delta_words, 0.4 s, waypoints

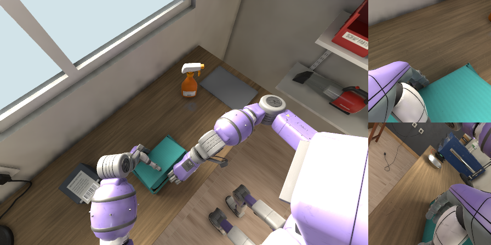R 1 714 81, -17 99 3, -73 -10 -68, 44, tips 15 18 124, 21 76 125, 4 77 125, -13 76 121. L -120 685 132, 60 79 -13, 52 -51 -69, 96, tips 16 13 123, 21 -105 124, 4 -106 125, -12 -106 122. Base. Camera 1577, 1 92 40, 100 -1 0

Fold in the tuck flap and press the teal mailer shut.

R right 7 up 5 near 8 tipaway 0 close 1t500500500i501500501m500500500r500501501 L right 4 down 8 near 4 tipaway 6 tipleft 4t498500500i500500500m500504500r500500500
